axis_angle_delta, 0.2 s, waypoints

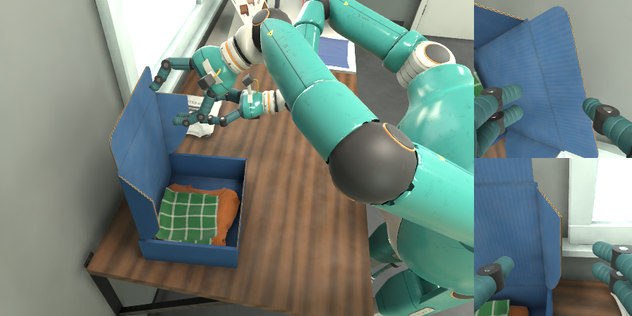R 595 -160 256, 98 1 -17, 1 -100 1, 77, tips 0 -48 145, 12 47 147, -12 47 147. L 637 24 410, 79 9 -61, 60 -31 74, 59, tips 0 38 145, 12 -37 147, -12 -37 147. Base. Camera 465 564 825, 5 -69 -72, -100 -8 1

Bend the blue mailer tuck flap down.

right position: 0.0 0.0 -0.1; rotation: 0.51 0.16 0.85 0.7; gripper: 7.8; thumb: 0.0 0.0 0.0; index: 0.0 0.0 0.0; middle: 0.0 0.0 0.0
left position: 1.9 -2.1 1.3; rotation: -0.88 0.24 0.41 12.5; gripper: 5.6; thumb: 0.0 -0.1 0.0; index: 0.0 0.1 0.0; middle: 0.0 0.1 0.0
base: 0.0 0.0 0.0
